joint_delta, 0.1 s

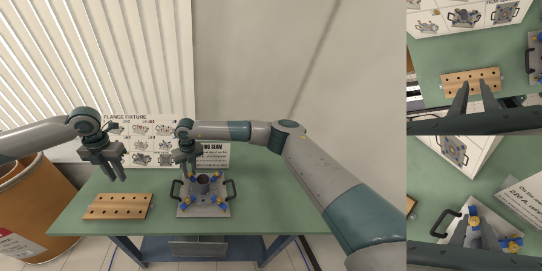R joints 85 8 -92 91 -95 88 -124, 572 68 212, 0 0 -100, 47 -88 0, 31. L joints 84 64 -76 124 92 -98 60, 485 342 296, 0 0 -100, 0 -100 0, 29. Torso joints 708. Base. Head 0 35. Camera 144 3 749, 81 0 -58, 0 -100 0

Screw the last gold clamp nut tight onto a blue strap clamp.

R507500491500507491145500 B500500500
